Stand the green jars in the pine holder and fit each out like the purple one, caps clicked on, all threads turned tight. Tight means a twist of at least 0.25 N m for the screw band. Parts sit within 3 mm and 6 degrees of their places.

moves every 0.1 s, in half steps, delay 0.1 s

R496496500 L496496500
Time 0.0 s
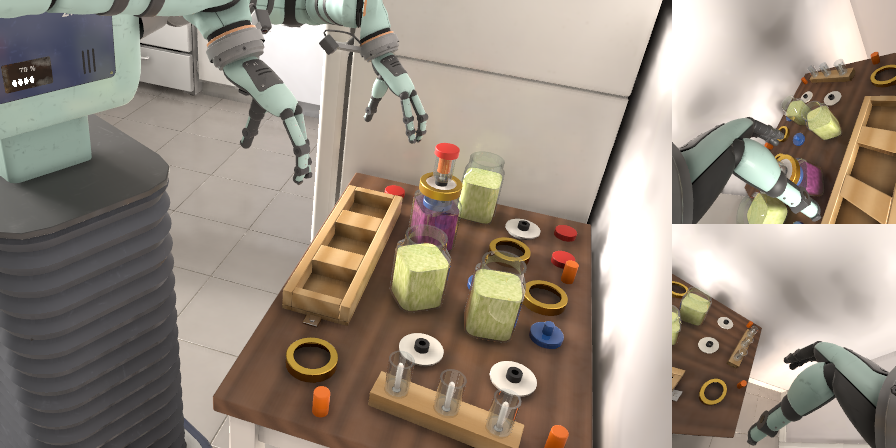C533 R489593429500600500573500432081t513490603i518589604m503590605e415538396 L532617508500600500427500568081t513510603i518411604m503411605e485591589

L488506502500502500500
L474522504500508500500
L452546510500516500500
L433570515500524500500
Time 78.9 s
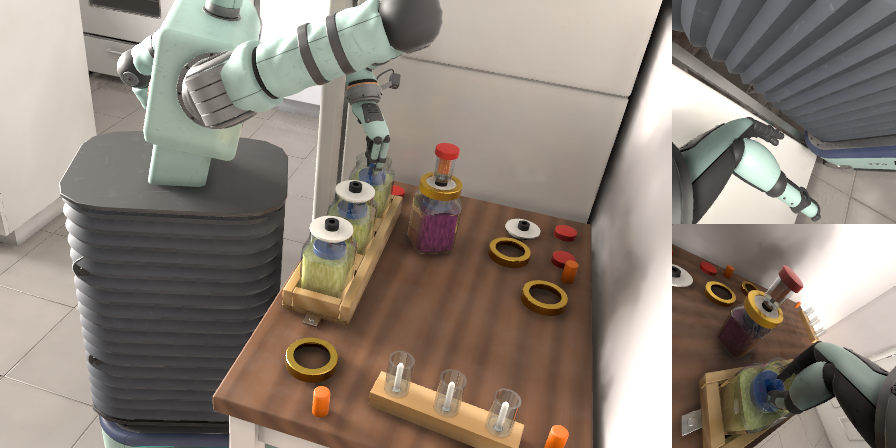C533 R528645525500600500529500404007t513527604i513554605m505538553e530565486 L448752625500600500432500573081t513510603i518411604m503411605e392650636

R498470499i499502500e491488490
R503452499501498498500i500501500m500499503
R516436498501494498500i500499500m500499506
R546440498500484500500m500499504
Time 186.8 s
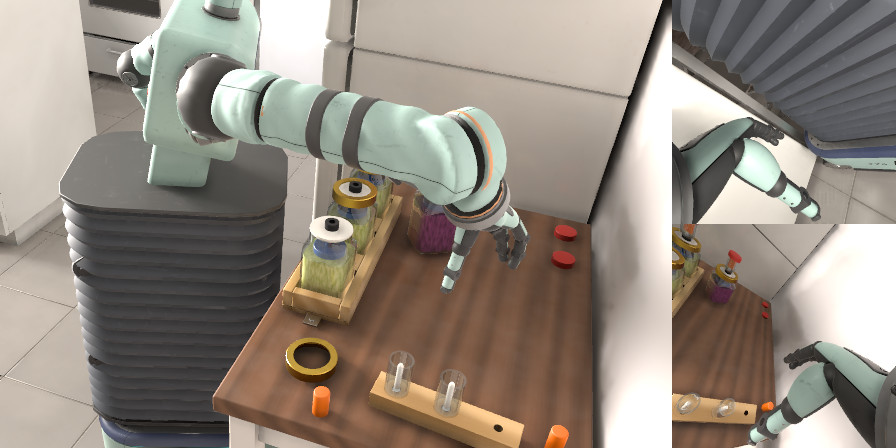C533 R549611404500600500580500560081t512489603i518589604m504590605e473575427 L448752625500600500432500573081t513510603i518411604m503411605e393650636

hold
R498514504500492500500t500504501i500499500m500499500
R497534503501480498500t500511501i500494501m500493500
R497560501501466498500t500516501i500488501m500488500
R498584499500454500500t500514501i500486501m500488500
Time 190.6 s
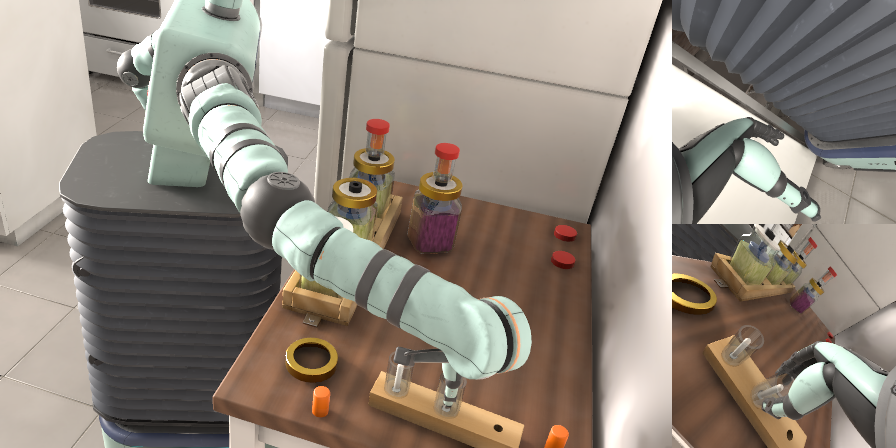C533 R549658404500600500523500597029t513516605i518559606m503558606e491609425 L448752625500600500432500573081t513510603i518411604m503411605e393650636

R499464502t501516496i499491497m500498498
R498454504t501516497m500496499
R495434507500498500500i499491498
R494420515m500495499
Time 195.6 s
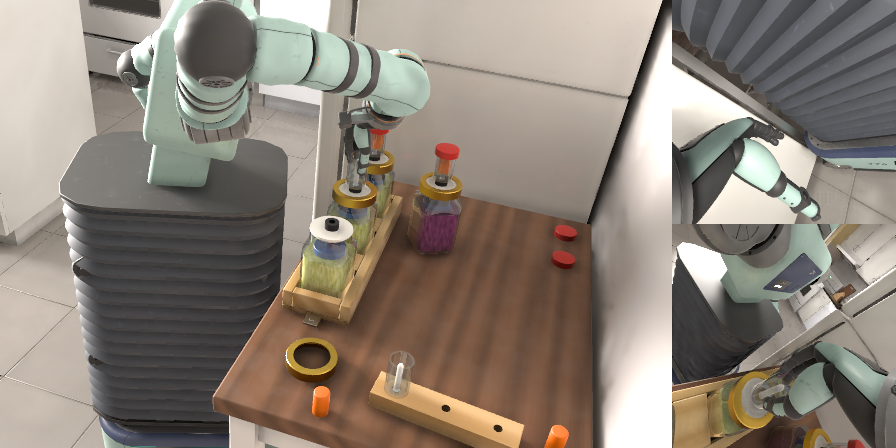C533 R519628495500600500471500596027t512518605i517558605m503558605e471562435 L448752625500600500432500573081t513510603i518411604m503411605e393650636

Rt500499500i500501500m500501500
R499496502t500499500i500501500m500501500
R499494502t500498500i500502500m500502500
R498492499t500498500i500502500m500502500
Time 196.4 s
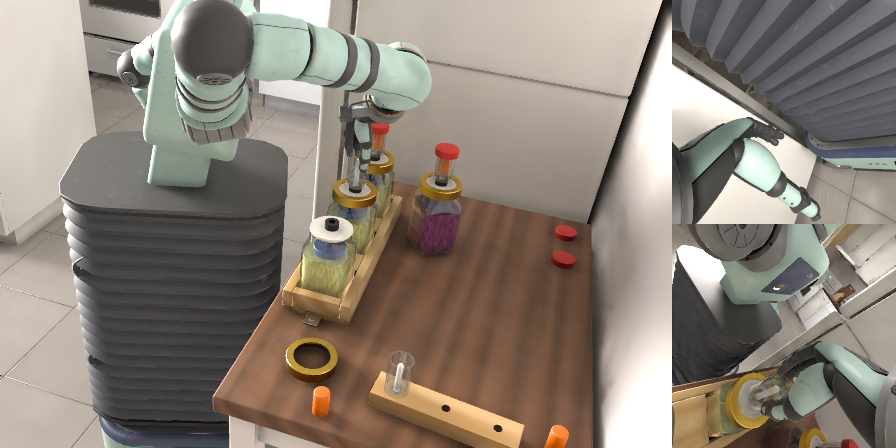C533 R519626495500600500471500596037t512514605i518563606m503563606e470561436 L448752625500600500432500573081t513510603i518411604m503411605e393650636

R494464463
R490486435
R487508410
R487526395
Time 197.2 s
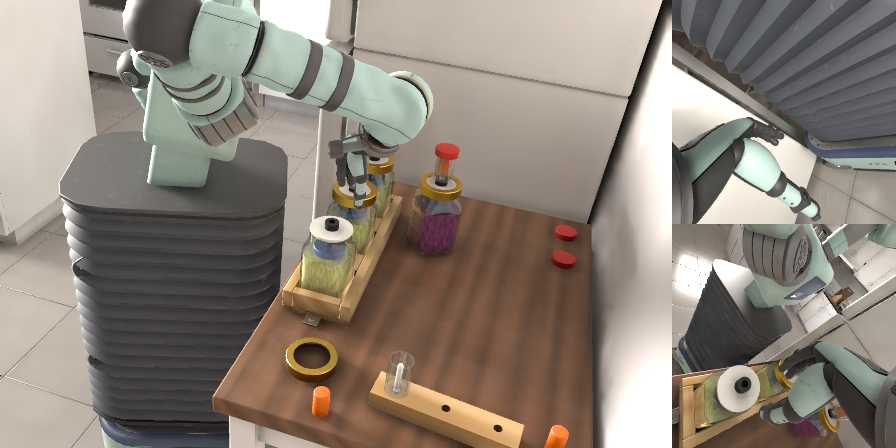C533 R515626464500600502471499596048t512509605i518570606m503570605e457559438 L448752625500600500432500573081t513510603i518411604m503411605e393650636

R487554395
R487554397
R487556397
R486558399
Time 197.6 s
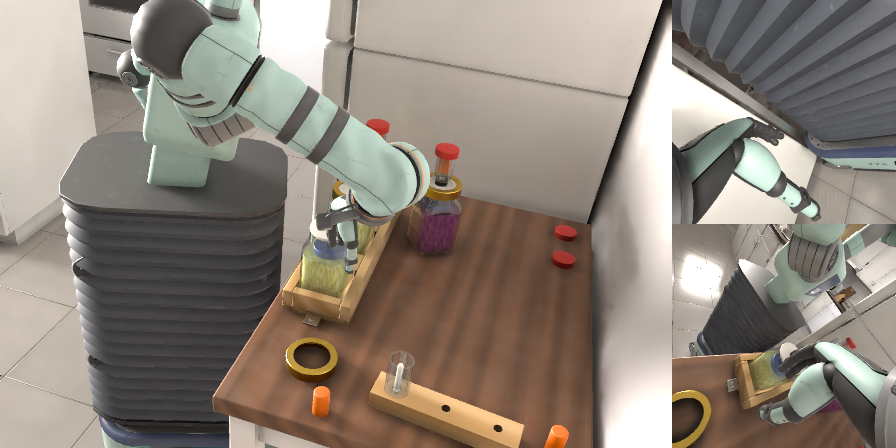C533 R513637444500600502471499596048t512509605i518570606m503570605e460562435 L448752625500600500432500573081t513510603i518411604m503411605e393650636

R486560399
R487558401
R487552412
R489544426
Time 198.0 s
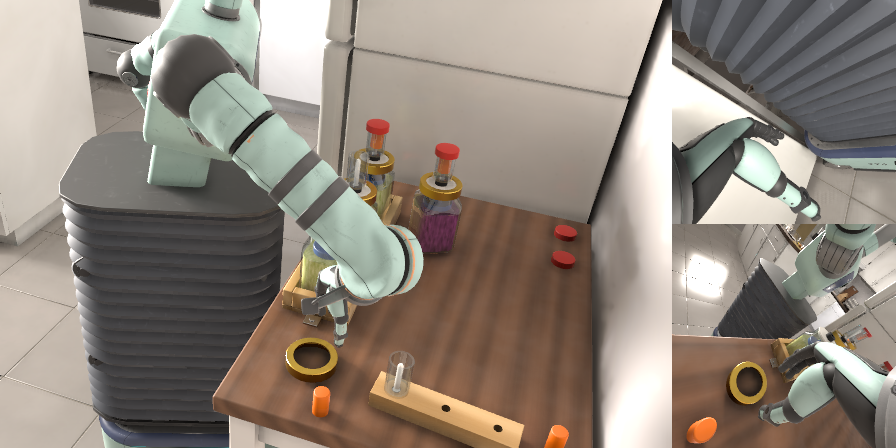C533 R510650421500600502471499596048t512509605i518570606m503570605e467572429 L448752625500600500432500573081t513510603i518411604m503411605e393650636

R490532446
R493520465
R496508483
hold
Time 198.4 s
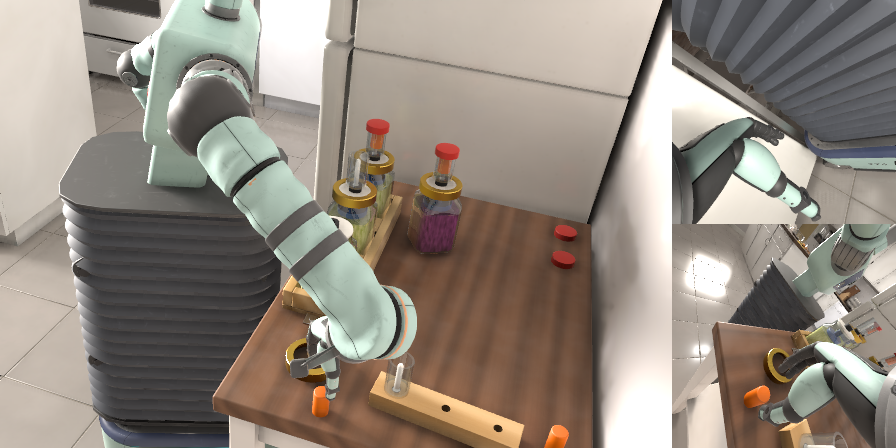C533 R508659406500600501471499596048t512509605i518570606m503570605e471580425 L448752625500600500432500573081t513510603i518411604m503411605e393650636

hold
hold
R499508502t500504499i500496499m500495500
R499518502
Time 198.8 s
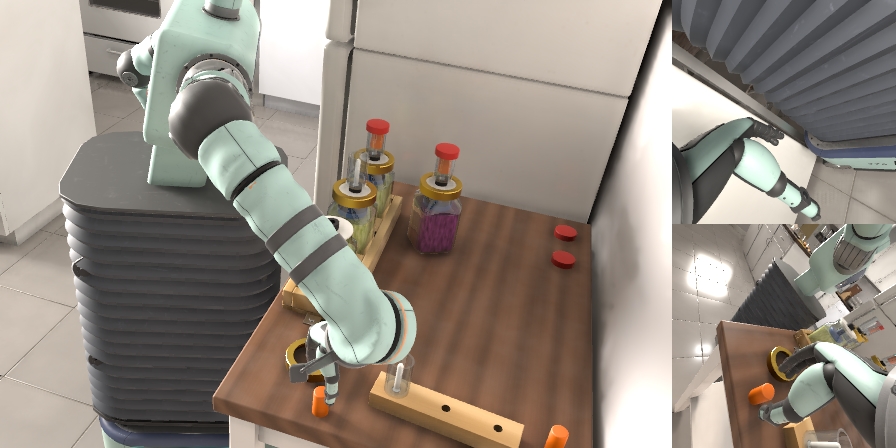C533 R508660405500600500471500596048t512509605i518570606m503570605e471581425 L448752625500600500432500573081t513510603i518411604m503411605e393650636

R499522502t500504500i500495500
R499520502t500505500i500495500m500495500
R499510502i500495500m500495500
Rt500504500i500495500
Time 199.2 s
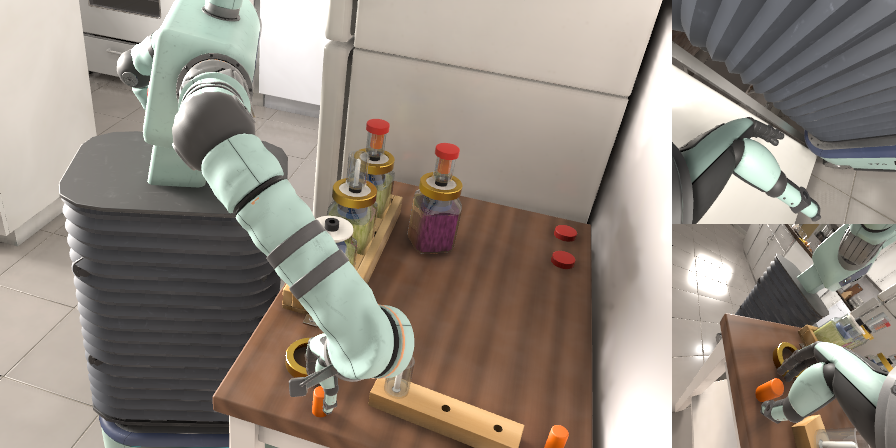C533 R508665405500600500471500596037t512514605i518563605m503563605e472584424 L448752625500600500432500573081t513510603i518411604m503411605e393650636

Rt500504500i500496500m500495500
Rt500504500i500496500m500496500
Rt500504500i500495500m500496500
Rt500504500m500495500
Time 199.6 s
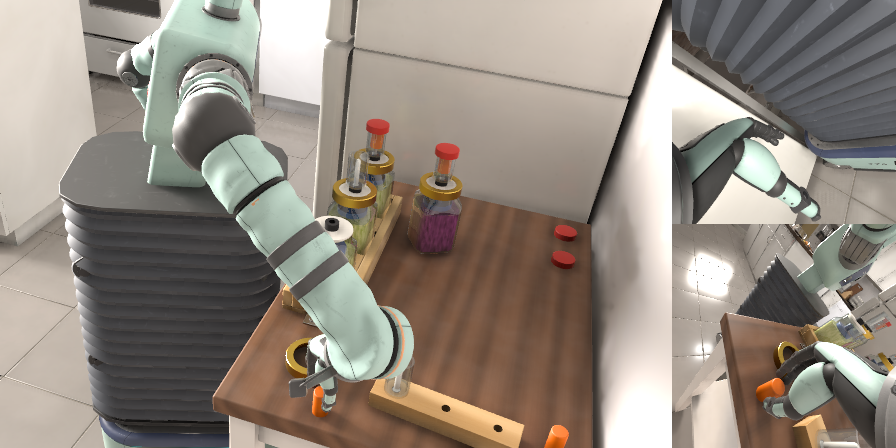C533 R508666405500600500471500596027t513519604i518558605m503558605e472584424 L448752625500600500432500573081t513510603i518411604m503411605e393650636

Rt500504500i500496500
Rt500505500i500495500m500495500
R497496501t500505500m500495500
R497492501t500502500m500495500
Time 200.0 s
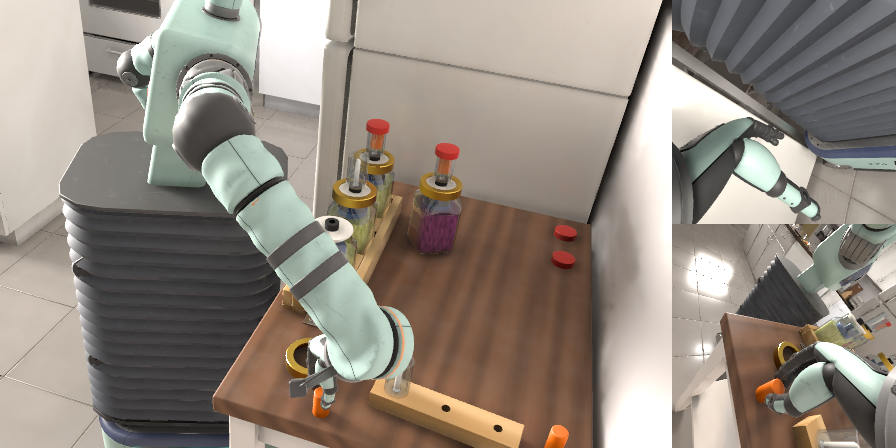C533 R508666405500600500471500596018t513523605i518554605m503553605e472584424 L448752625500600500432500573081t513510603i518411604m503411605e393650636

R498478504i500499500m501500500
R501460513t500506498i500497499m501500499
R505442541t501511497i500494498m500499499
R507432568t501513496i499492497m500497498
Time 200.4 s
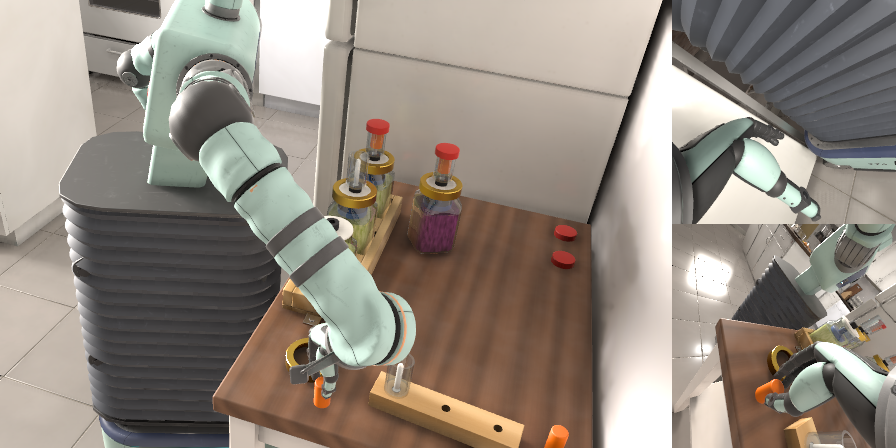C533 R509660407500600500471500596017t513523605i518553606m504552605e471581425 L448752625500600500432500573081t513510603i518411604m503411605e393650636

R508430586t501511497
R509430597m500496499e467448527
R511432600
R511432600i500492498
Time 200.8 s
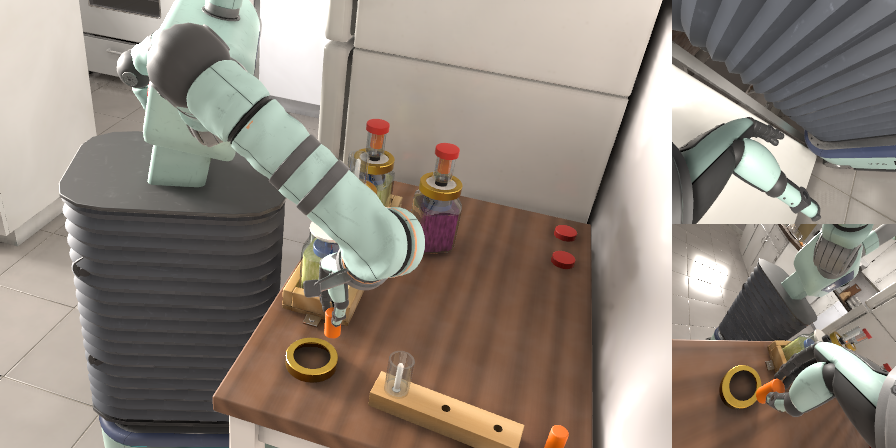C533 R511645427500600499471501596015t513524604i517553605m503552605e465568431 L448752625500600500432500573081t513510603i518411604m503411605e393650636

R511432600
R511432600
R512436602
R511440604
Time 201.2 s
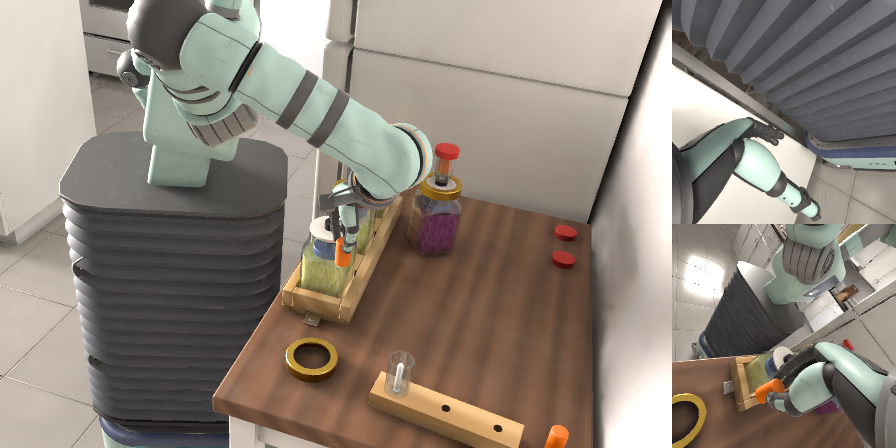C533 R513631448500600499471501596015t513524604i518553605m503552605e459559437 L448752625500600500432500573081t513510603i518411604m503411605e393650636

R512442607e490510494
R512442607e499520482
R511444604
R512448602
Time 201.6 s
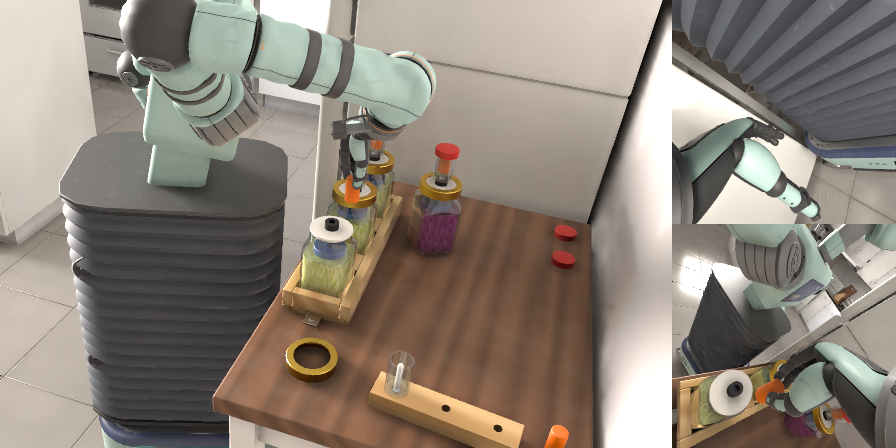C533 R516619471500600499471501596015t513524604i518553605m503552605e457559437 L448752625500600500432500573081t513510603i518411604m503411605e392650636

R511462598
R510478586
R508494564
R505504541
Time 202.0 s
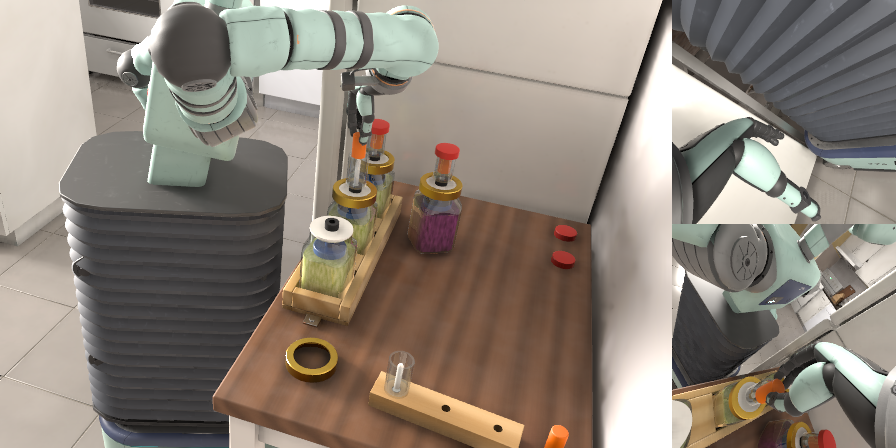C533 R518612489500600499470501596015t513524604i518553605m503552605e465563434 L448752625500600500432500573081t513510603i518411604m503411605e393650636

R502502520
hold
hold
hold
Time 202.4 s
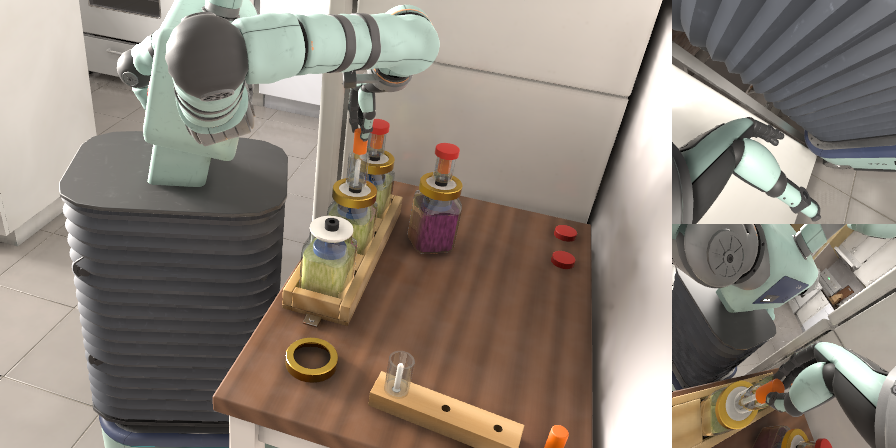C533 R519613495500600500471500596015t513524604i518553605m503552605e469565433 L448752625500600500432500573081t513510603i518411604m503411605e393650636

R498500504
R498502506
R497508503
R497518501
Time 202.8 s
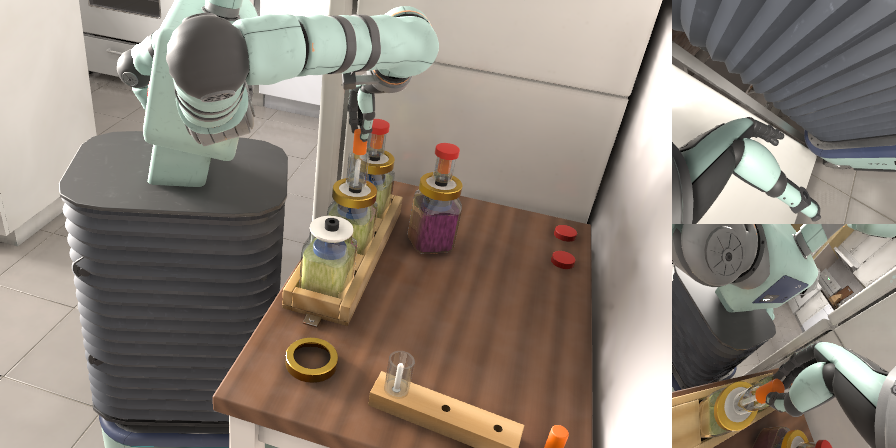C533 R519614496500600500471500596015t513524604i518553605m503552605e470566432 L448752625500600500432500573081t513510603i518411604m503411605e393650636

R497522501
R497522501
R499522502
R499520502
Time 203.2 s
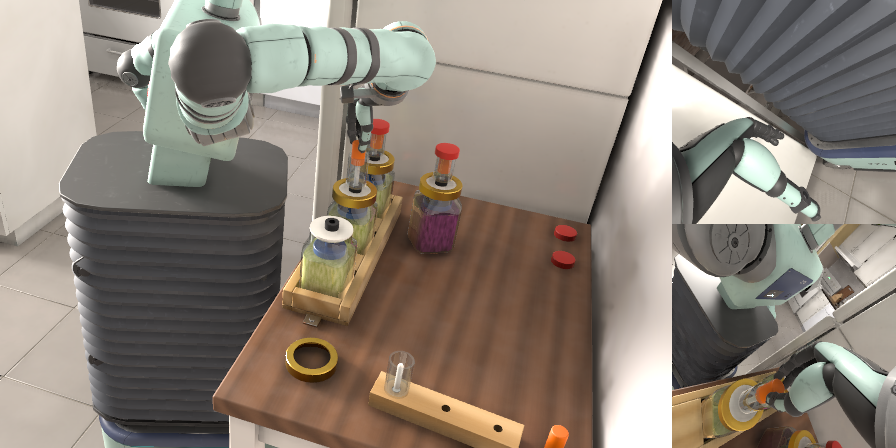C533 R519620496500600500471500596015t513524604i518553605m503552605e470567432 L448752625500600500432500573081t513510603i518411604m503411605e393650636

R498510499
hold
hold
Rt501508498i500494498
R500496500t500503500i500498500m500499500
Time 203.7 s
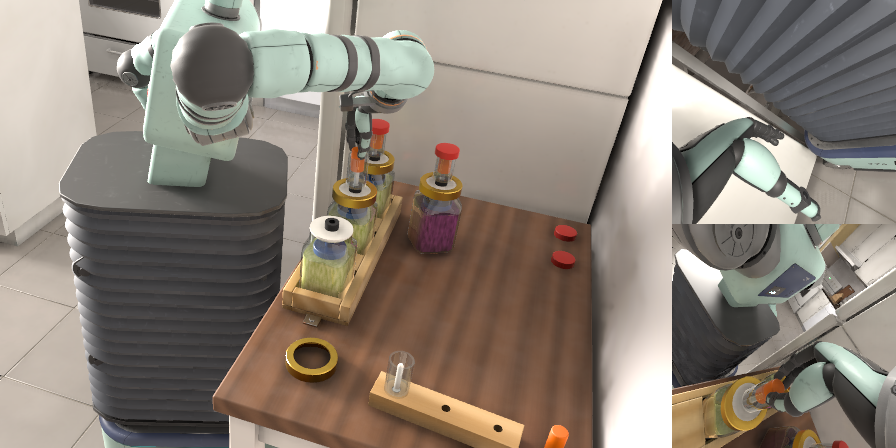C533 R519622496500600500471500596015t513524604i518553605m503552605e471568431 L448752625500600500432500573081t513510603i518411604m503411605e393650636

Rt500499500i500501500m500501500
R497494501t500499500i500502500m500502500
R497494501t500498500i500502500m500502500
R497490501t500498500i500503500m500503500
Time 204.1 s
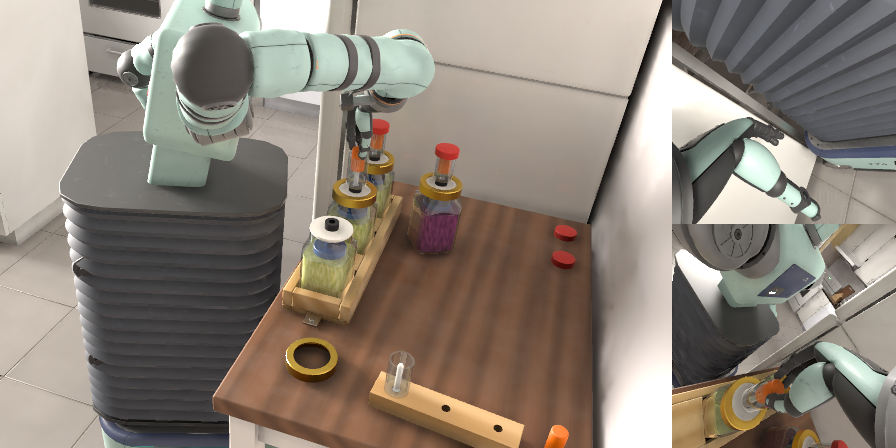C533 R519621496500600500471500596018t512522605i518554606m503553605e471568431 L448752625500600500432500573081t513510603i518411604m503411605e393650636

R499470502t500495500i500506500m500507500
R499450502
R497446501t500497500
R497452501
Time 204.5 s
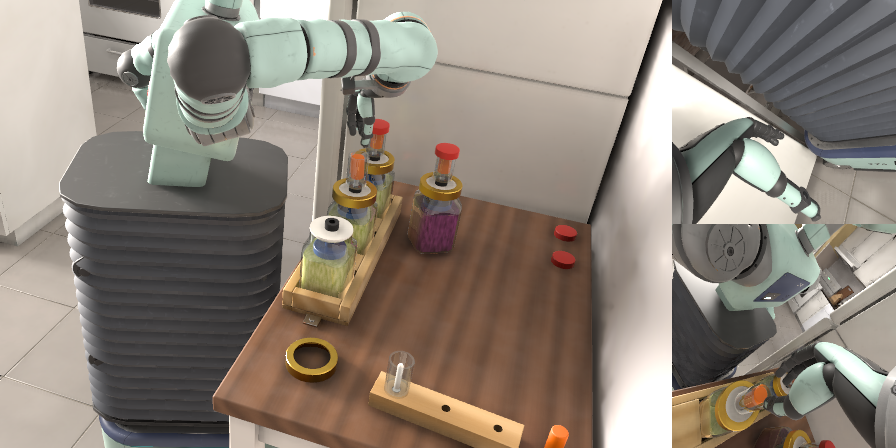C533 R519614496500600500471500596029t512518605i518560606m503559605e470566432 L448752625500600500432500573081t513510603i518411604m503411605e393650636

R498470499
hold
hold
hold
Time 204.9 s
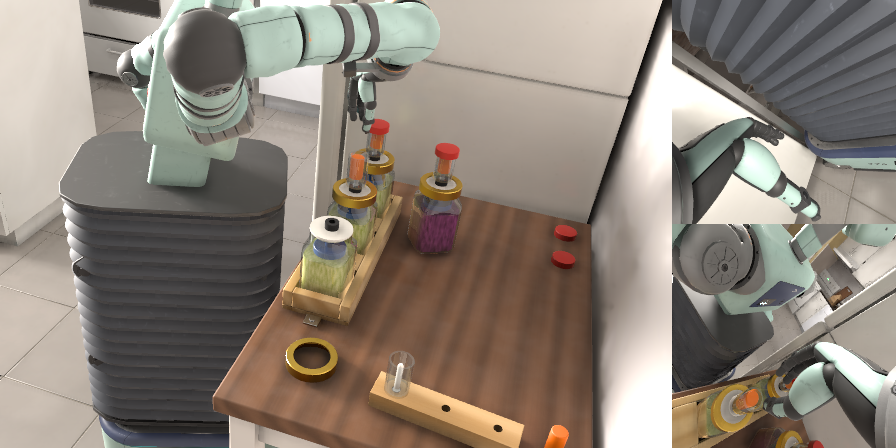C533 R519609496500600500471500596030t512518605i518561606m503560605e469564433 L448752625500600500432500573081t513510603i518411604m503411605e393650636

hold
hold
R500496500
R513490495502504496500
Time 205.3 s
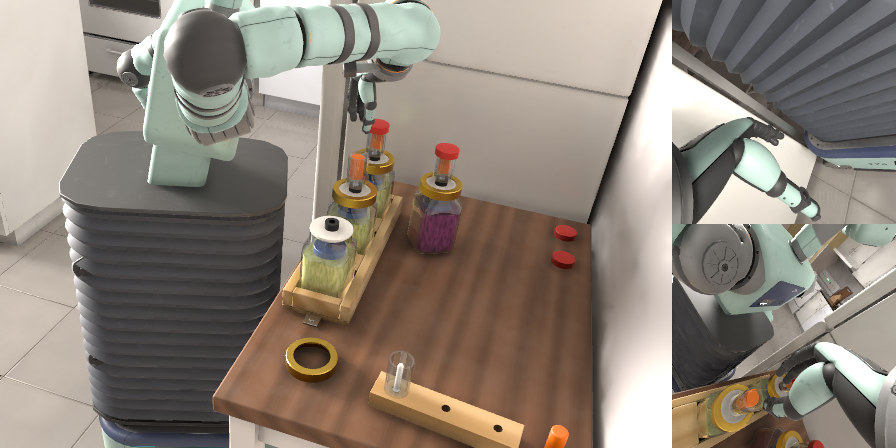C533 R519609496500600500471500596030t512518605i518561606m503560605e469564433 L448752625500600500432500573081t513510603i518411604m503411605e393650636

R536480480506512490500e506526485
R565470464511520483500e514550471
R594462446517530479500e525566465
R618460430522538479500e540578467
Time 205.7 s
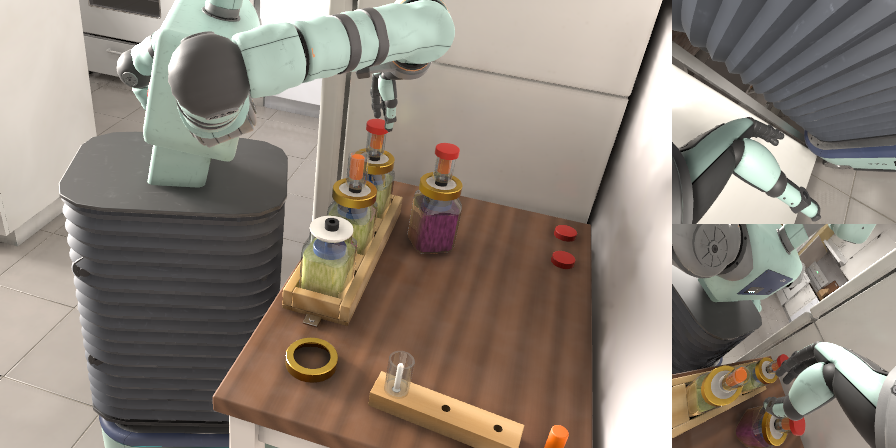C533 R530605490509599506482495598030t512518605i518561606m503560605e470570430 L448752625500600500432500573081t513510603i518411604m503411605e392650636

R636468422525544482500e561590473
R651484422525548491500e587594489
R665502437526550500500
R670524467522548509500
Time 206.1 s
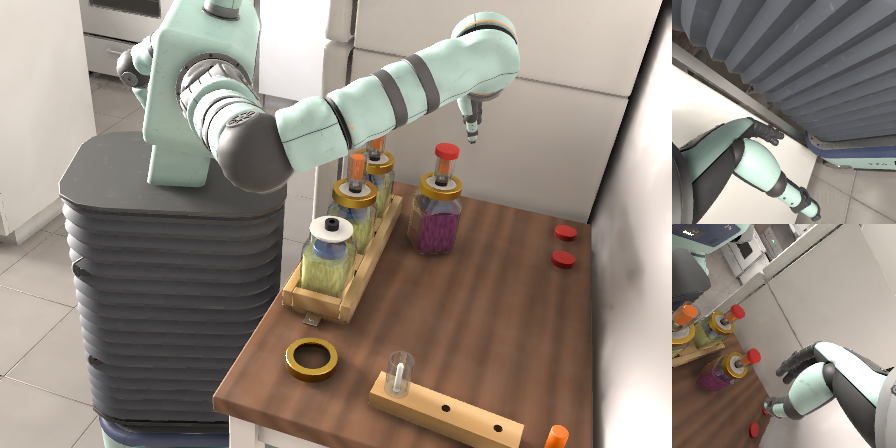C533 R562600473522595520514476596030t512518605i518561606m503560605e484589425 L448752625500600500432500573081t513510603i518411604m503411605e393650636

R670538503515544517500
R661542541503538523500e634530588
R639538571494534526500e627504605
R614528591486530524500e606484615
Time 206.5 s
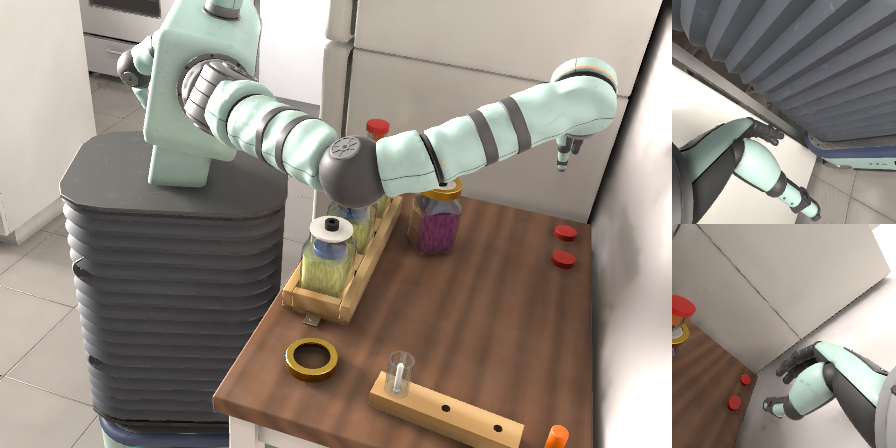C533 R598609476513596523546473585030t512518605i518561606m503560605e513601438 L448752625500600500432500573081t513510603i518411604m503411605e393650636

R588514595480526518500e584470615
R563500587478524512500e561466608
R542492572477520508500
R526488552481514505500
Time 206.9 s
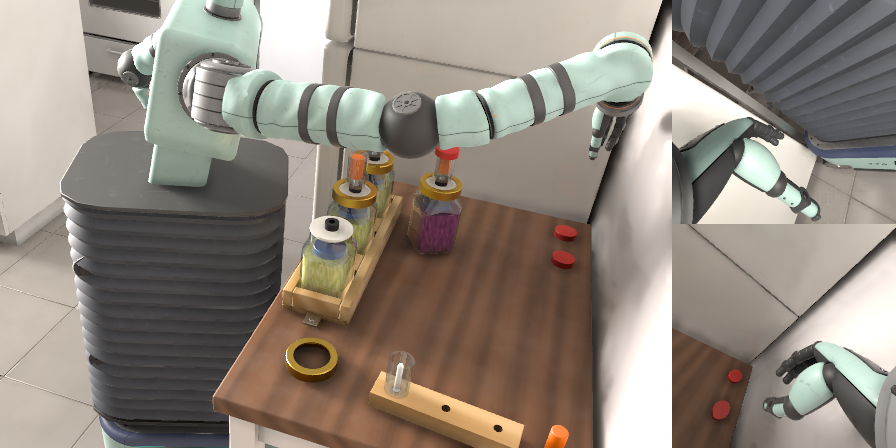C533 R615612495501600508564493577030t512518605i518561606m503560605e533595463 L448752625500600500431500573081t513510603i518411604m503411605e392650636

R515490532488510502500
R505494513494506500500
hold
hold
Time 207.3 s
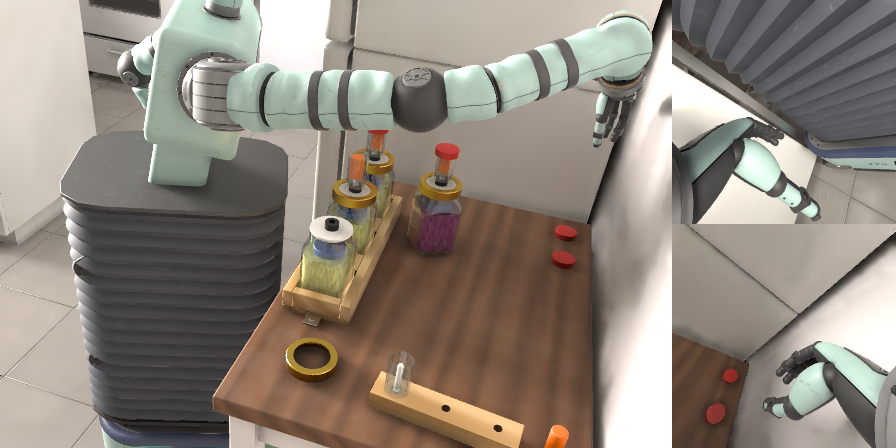C533 R618611501500600500568500573030t512518605i518561606m503560605e536590474 L448752625500600500432500573081t513510603i518411604m503411605e393650636

hold
R497496501
hold
R497502501t500497500i499503500m500503500
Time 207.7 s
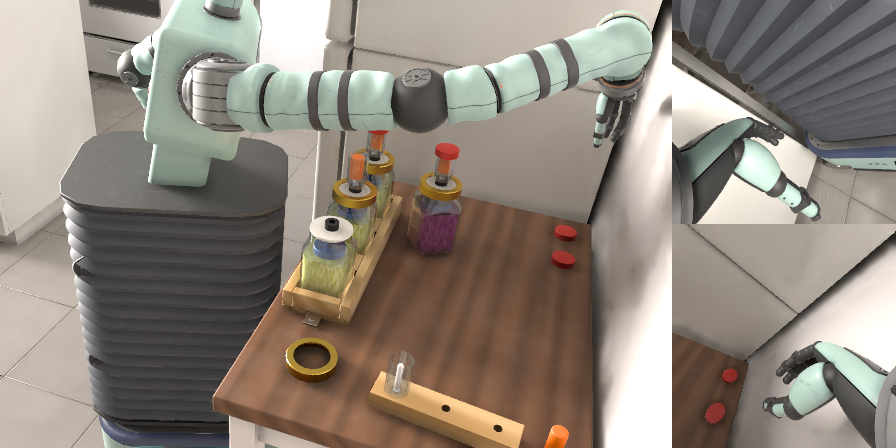C533 R618611501500600500568500573030t512518605i518561606m503560605e536590474 L448752625500600500432500573081t513510603i518411604m503411605e392650636

R496520500t500492500i499509500m500509500
R496542498t501486500i500514500m501514500
R497572497t501485500i500515500m501515500
R496594498
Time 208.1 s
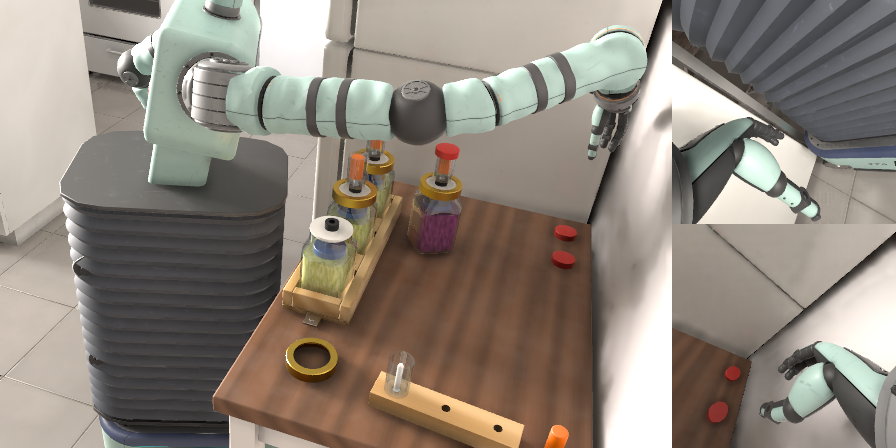C533 R618618501500600500568500573049t513509605i518571606m503570606e536594471 L448752625500600500432500573081t513510603i518411604m503411605e393650636

R497606501
R497610501t500497500
R496610500
R496604500
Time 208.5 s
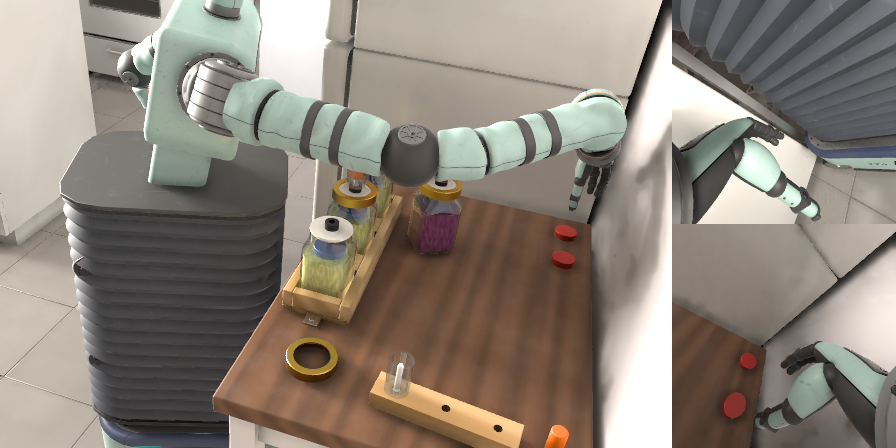C533 R618643501500600500568500573065t513500605i518578606m504578606e534608466 L448752625500600500432500573081t513510603i518411604m503411605e393650636

R496592500
R498576499
R497552501
R497530501501500498500
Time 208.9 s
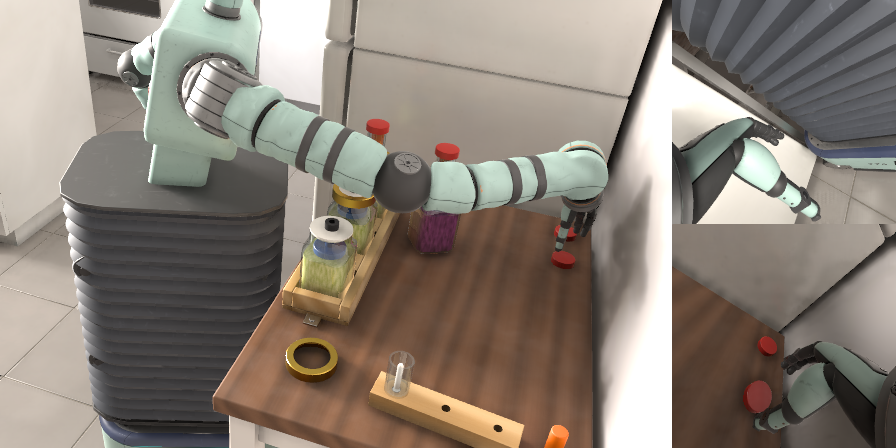C533 R618663501500600500568500573066t513500605i518578606m504578606e533620467 L448752625500600500432500573081t513510603i518411604m503411605e392650636

R497512501
hold
R498496499
hold
R498500499t500503500i500498500m500496500
R496510498t500504500i500497500m500495500
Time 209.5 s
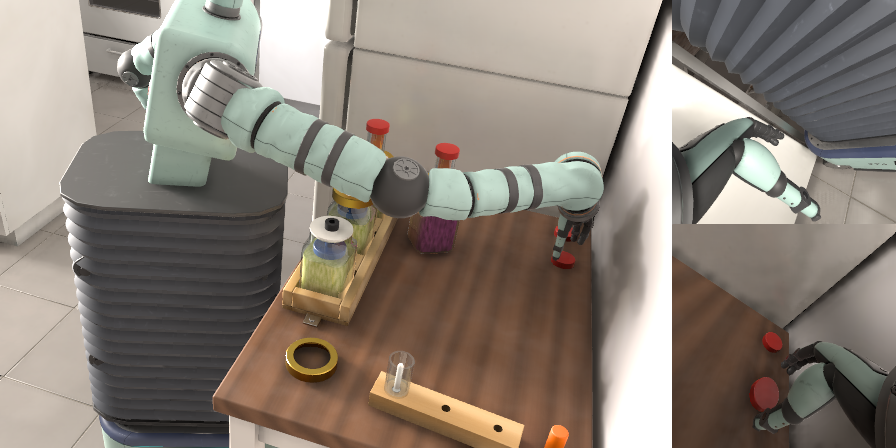C533 R618666501501600500568499573066t513500605i518578606m504578606e533622467 L448752625500600500432500573081t513510603i518411604m503411605e393650636

R496520498
R498522499t500504500i500497500m500495500
R498518499t500504500i500497500m500495500
R498510499t500504500m500495500
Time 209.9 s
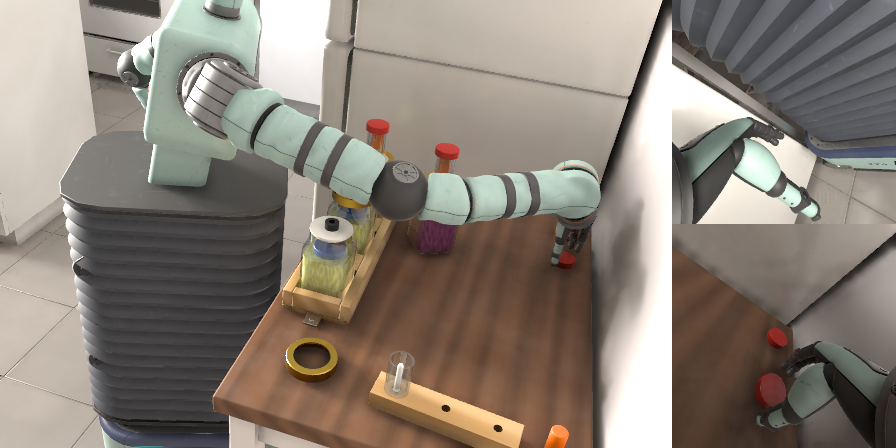C533 R618670500501600500568499573058t513503605i518575606m504573606e532624468 L448752625500600500432500573081t513510603i518411604m503411605e393650636

Rt500504500i500497500m500495500
Rt500504500m500495500
Rt500504500i500497500m500495500
Rt500504500i500497500m500494500
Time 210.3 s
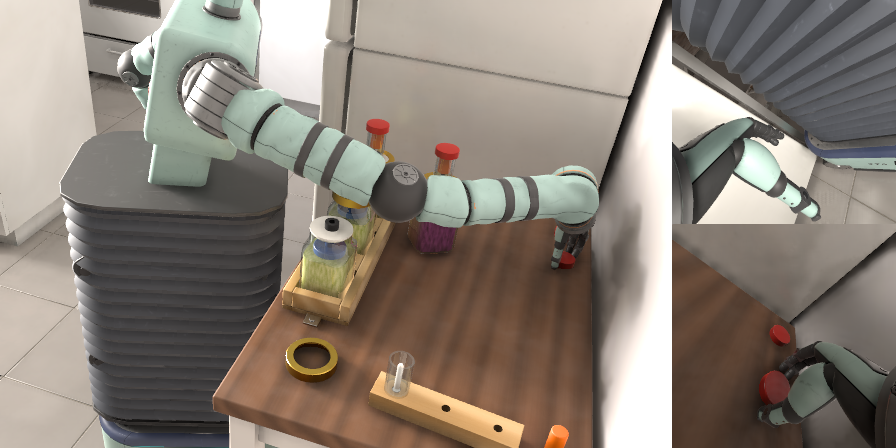C533 R618672500500600500568499573050t513507605i518572606m504568606e532625468 L448752625500600500432500573081t513510603i518411604m503411605e393650636

Rt500504500i500497500m499494500
Rt500504500i500497500m499494500
Rt500504500i500496500m500497500
Rt499499500i500495500m500500499
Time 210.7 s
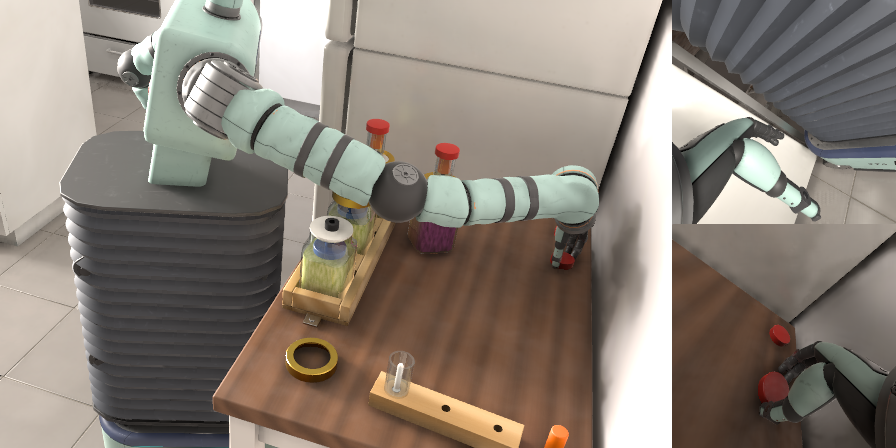C533 R618672500500600500568499573041t513511605i517569606m503561606e532625468 L448752625500600500432500573081t513510603i518411604m503411605e393650636

R496490500i500495499
R494474500500498500500i500494499
R485456500500496500500i500494500
R460436498500488500500
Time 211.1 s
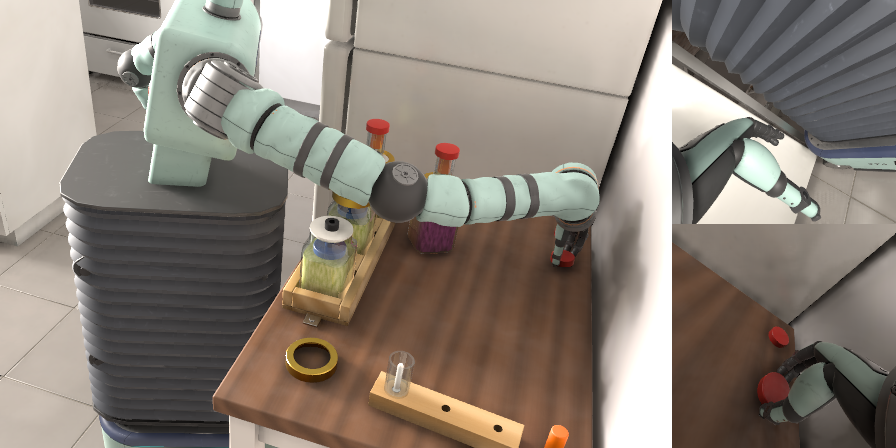C533 R618671500501600500568500573039t513510605i517564605m503561605e532624467 L448752625500600500432500573081t513510603i518411604m503411605e393650636

R434422497500480500500t500503500i500501500e471484434
R418418494502476501500t501508499i500499499m500498500
R412418494501474503500t501513499i500496499m500497500
R411418495501472503500i500493498m500497499
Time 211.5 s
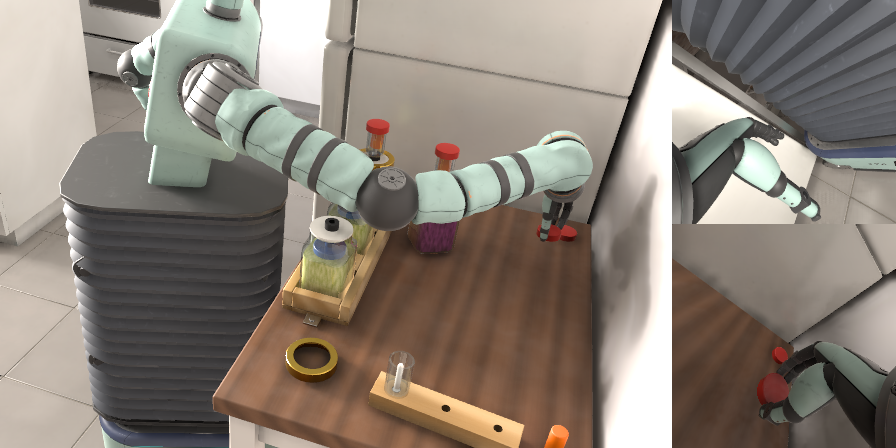C533 R605654500501600500558499582038t512511605i518562605m503561605e526620454 L448752625500600500432500573081t513510603i518411604m503411605e392650636

R408418497501472503500t501511499i500491499m500495499
R408418497501472503500m500494498
R409418495501472503500t500511498
R409418495501472503500t500512498m501495499
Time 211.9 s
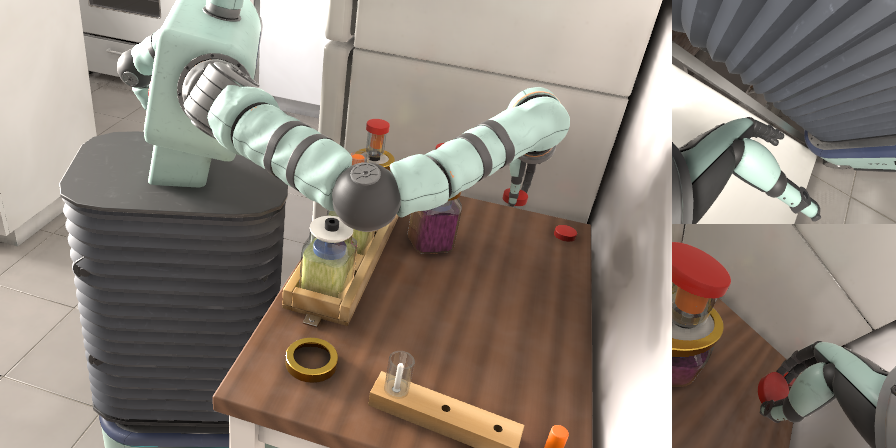C533 R588639499501600500542500591036t513513605i518561605m503560605e517612442 L448752625500600500432500573081t513510603i518411604m503411605e392650636

R406422496501472503500
R398440496501468503500
R389460495501466503500
R383476495499464502500
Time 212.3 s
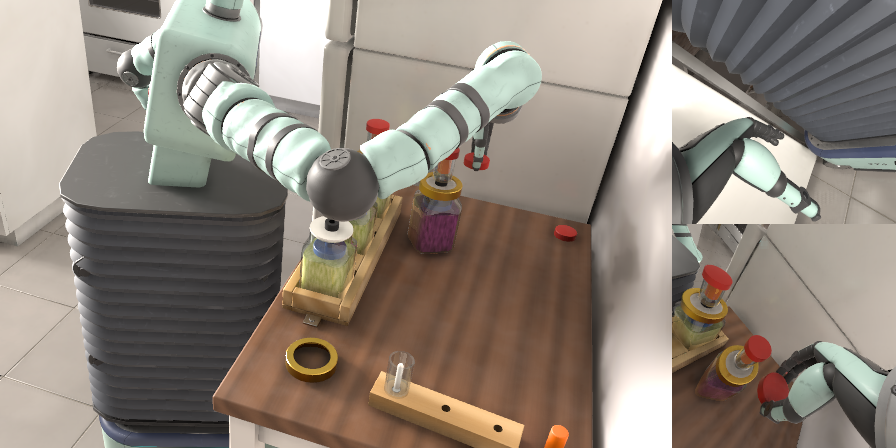C533 R565622498501600500519500598035t513512605i518561606m504560605e508604434 L448752625500600500432500573081t513510603i518411604m503411605e392650636

R381486494499464502500
R379490493501464503500
R383490495501464503500e428468475
R396494496501468503500e430462482
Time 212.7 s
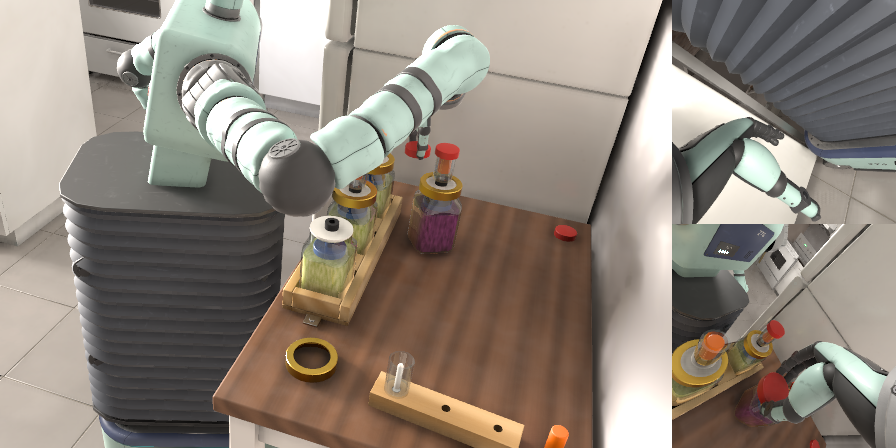C533 R539618496501600500493500600035t513512605i518561606m504560605e494597426 L448752625500600500432500573081t513510603i518411604m503411605e392650636

R415498497501474503500e433454489
R438502498501480503500e455474494
R461504499501486503500e480500496
R483502499
